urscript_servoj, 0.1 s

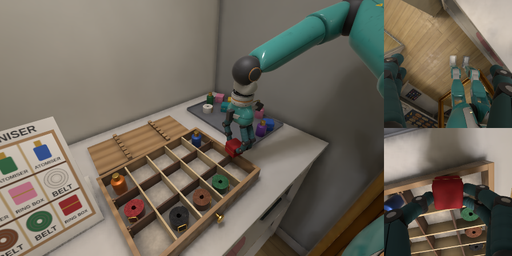R joints 73 113 -81 129 98 -67 -98, 281 -426 949, 0 1 -100, -63 78 1, 41, tips 0 -29 145, 12 29 146, -12 29 146. L joints 100 64 -78 98 -75 90 -35, 465 201 1059, 1 0 -100, 0 -100 0, 126, tips 0 75 145, 12 -74 147, -12 -74 147. Torso joints 487. Base. Camera 339 27 1323, 15 -80 -58, -98 -17 -2
servoj([1.2655, 1.9760, -1.4155, 2.2474, 1.7112, -1.1747, -1.7123]) # right
rq_move(172) # right
set_thumb([0.000, -0.029, 0.145]) # right
set_index([0.012, 0.029, 0.146]) # right
set_middle([-0.012, 0.029, 0.146]) # right
servoj([1.7529, 1.1239, -1.3684, 1.7135, -1.3153, 1.5679, -0.6087]) # left
rq_move(0) # left
set_thumb([0.000, 0.075, 0.145]) # left
set_index([0.012, -0.074, 0.147]) # left
set_middle([-0.012, -0.074, 0.147]) # left
set_torso([0.487])
set_base([0.000, 0.000, 0.0000])

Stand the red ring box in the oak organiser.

servoj([1.2697, 1.9402, -1.3888, 2.3363, 1.6845, -1.1888, -1.7274]) # right
rq_move(201) # right
set_thumb([0.000, -0.018, 0.142]) # right
set_index([0.012, 0.021, 0.145]) # right
set_middle([-0.012, 0.020, 0.144]) # right
set_base([0.000, 0.000, -0.0001])
